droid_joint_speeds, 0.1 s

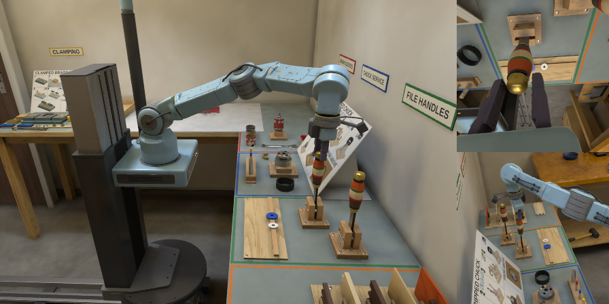R joints 12 65 -70 48 -85 -114 -27, 625 -359 231, -1 -1 -100, 15 -99 1, 36. Torso joints 515. Base. Camera 419 -1148 592, -6 91 -41, 100 6 -2

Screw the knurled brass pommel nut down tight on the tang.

[0.02, 0.02, 0.05, -0.15, 0.00, -0.05, -1.81, 0.50, 0.000, 0.000, 0.000, 0.00]
